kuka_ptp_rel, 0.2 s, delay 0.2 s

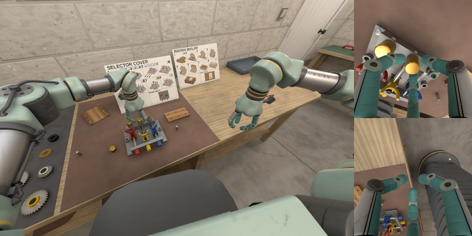R joints 107 71 -98 126 -118 114 45, 371 -345 991, 0 0 -100, -88 47 0, 24, tips 0 -20 147, 17 10 147, -17 10 147. L joints 94 17 -104 72 -110 94 12, 588 91 898, 0 0 -100, 97 -24 0, 36, tips 0 26 147, 24 -10 146, -23 -13 147. Torso joints 343. Base. Head -12 46. Camera 105 -19 1378, 67 -15 -72, -21 -98 0

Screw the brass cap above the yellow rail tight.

R: PTP_REL {A1 -0.12, A2 0.03, A3 -0.03, A4 0.00, A5 -0.04, A6 -0.14, A7 0.04}
R: GRIP(24.2)
L: PTP_REL {A1 -1.81, A2 0.24, A3 3.14, A4 -0.22, A5 -3.45, A6 2.67, A7 23.28}
L: GRIP(37.2)
L: SET_index({index_x 0.0, index_y -0.9, index_z 0.2})
